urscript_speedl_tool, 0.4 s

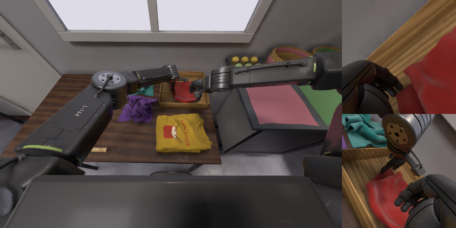R 116 432 374, 0 100 0, -36 0 93, 44, tips 12 11 104, 17 68 105, 4 67 105, -10 68 102, -23 70 91. L 6 539 548, -1 100 0, 6 0 -100, 50, tips 13 -8 105, 18 -71 105, 3 -70 106, -11 -71 102, -24 -73 92. Base. Head 0 58. Camera 1334, 0 85 53, 100 0 0

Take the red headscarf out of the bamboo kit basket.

speedl(in_tool([0.000, 0.000, 0.000, 0.00, 0.00, 0.00]), a=5) # right
rq_move(116) # right
set_thumb([0.000, 0.000, 0.000]) # right
set_index([0.000, 0.000, 0.000]) # right
set_middle([0.000, 0.000, 0.000]) # right
set_ring([0.000, 0.000, 0.000]) # right
set_little([0.000, 0.000, 0.000]) # right
speedl(in_tool([0.000, -0.004, 0.010, 0.02, 0.02, 0.00]), a=5) # left
rq_move(119) # left
set_thumb([0.001, -0.018, 0.000]) # left
set_index([0.000, 0.008, 0.000]) # left
set_middle([0.002, 0.005, 0.000]) # left
set_ring([0.000, 0.008, 0.000]) # left
set_little([0.000, 0.007, 0.000]) # left
set_base([0.000, 0.000, 0.000])
set_head([0.00, 0.00])
